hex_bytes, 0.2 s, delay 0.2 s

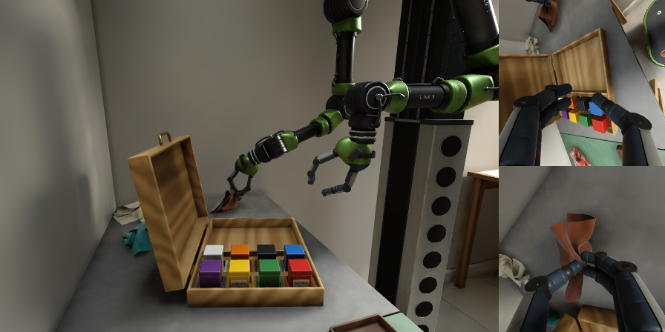R -52 327 988, -36 93 7, 91 37 -16, 0, tips 0 -6 142, 12 7 144, -12 7 144. L 183 197 653, -61 76 23, 72 65 -25, 30, tips 0 24 145, 12 -23 146, -12 -23 147. Base. Camera 399, 0 22 98, 100 0 0

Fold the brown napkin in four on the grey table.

80088F8148587F3806FFF800800800800800800800800800800800800800800800C3B800800800800800800800800800800800800
